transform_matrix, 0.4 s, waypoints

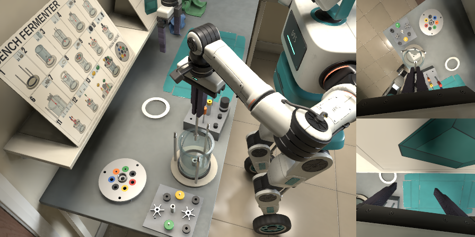R 550 -239 232, 0 0 -100, -39 -92 0, 128. L 449 216 306, 0 -1 -100, 78 -63 0, 7. Base. Camera 501 791 973, 1 -63 -77, -100 -2 0
right matrix: 0.921 -0.390 0.001 0.550 -0.390 -0.921 0.003 -0.239 0.000 -0.004 -1.000 0.232; gripper: 0.128
left matrix: 0.631 0.776 -0.005 0.449 0.776 -0.631 -0.012 0.216 -0.012 0.004 -1.000 0.306; gripper: 0.007
base: 0.000 0.000 0.000

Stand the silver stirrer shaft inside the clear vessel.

right matrix: 0.921 -0.390 0.001 0.550 -0.390 -0.921 0.003 -0.240 0.000 -0.003 -1.000 0.232
left matrix: 0.563 0.826 -0.008 0.448 0.826 -0.563 -0.009 0.230 -0.012 -0.002 -1.000 0.223; gripper: 0.000
